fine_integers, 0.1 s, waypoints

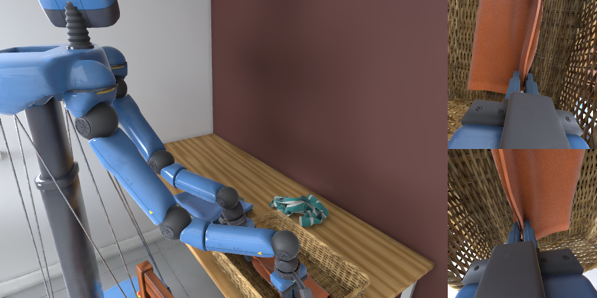R 582 -486 40, 19 6 -98, 93 31 20, 11. L 518 -292 44, 30 -30 -91, -93 -31 -20, 15. Base. Camera 242 -1086 805, 21 90 -39, 97 -22 0
58233,-48639,4024,17627,24416,2510,1073,51840,-29243,4395,24001,-18103,6586,1489,0,0,0

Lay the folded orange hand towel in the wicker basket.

58132,-48735,4078,17677,24477,2406,2247,51646,-29288,4477,24008,-18155,6550,2288,5,-48,-4
